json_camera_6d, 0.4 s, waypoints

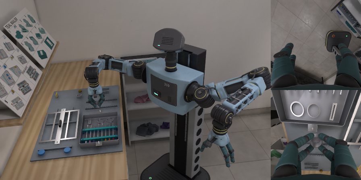R -233 81 1610, 5 82 58, -98 14 -11, 10, tips 19 -12 130, 19 14 130, -19 14 130, -19 -13 130. L 362 286 1168, 7 86 51, -68 -34 65, 112, tips 19 66 131, 19 -66 131, -19 -66 131, -19 66 131. Base. Camera 980, -6 -86 -51
{"right": {"position": [-0.233, 0.081, 1.610], "rotation": [0.171, 0.562, -0.809, -0.984, 0.141, -0.111], "gripper": 0.010, "thumb": [0.019, -0.012, 0.130], "index": [0.019, 0.014, 0.130], "middle": [-0.019, 0.014, 0.130], "ring": [-0.019, -0.013, 0.130]}, "left": {"position": [0.362, 0.286, 1.168], "rotation": [-0.732, 0.391, -0.557, -0.678, -0.340, 0.652], "gripper": 0.112, "thumb": [0.019, 0.066, 0.131], "index": [0.019, -0.066, 0.131], "middle": [-0.019, -0.066, 0.131], "ring": [-0.019, 0.066, 0.131]}, "base": [0.000, 0.000, 0.000]}

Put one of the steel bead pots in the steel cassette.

{"right": {"position": [-0.161, 0.140, 1.566], "rotation": [0.098, 0.594, -0.799, -0.994, 0.103, -0.045], "gripper": 0.000, "thumb": [0.019, -0.003, 0.126], "index": [0.019, -0.001, 0.124], "middle": [-0.019, -0.001, 0.124], "ring": [-0.019, 0.000, 0.124]}, "left": {"position": [0.362, 0.287, 1.168], "rotation": [-0.732, 0.392, -0.557, -0.678, -0.342, 0.651], "gripper": 0.112, "thumb": [0.019, 0.066, 0.131], "index": [0.019, -0.066, 0.131], "middle": [-0.019, -0.066, 0.131], "ring": [-0.019, 0.066, 0.131]}, "base": [0.000, 0.000, 0.000]}
